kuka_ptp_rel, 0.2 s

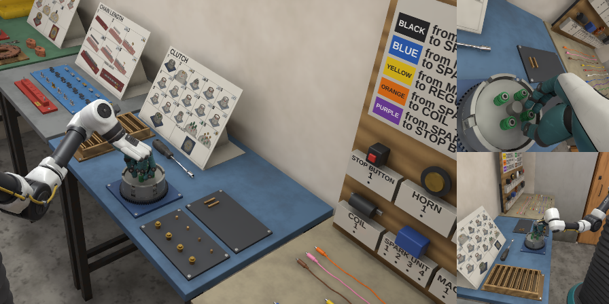R joints 31 -3 74 -44 -99 70, 518 -322 953, -8 -7 -99, 19 -98 6, 19, tips 15 31 124, 24 64 125, 6 65 125, -10 42 58, -21 41 52. Torso joints 432. Base. Camera -544 -845 1852, 80 20 -57, 28 -96 7

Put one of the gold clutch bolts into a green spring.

PTP_REL {A1 0.29, A2 0.04, A3 0.41, A4 -0.03, A5 -0.51, A6 -0.49}
GRIP(21.2)
SET_ring({ring_x 0.1, ring_y -1.2, ring_z 4.4})
SET_little({little_x 0.2, little_y -0.5, little_z 4.0})
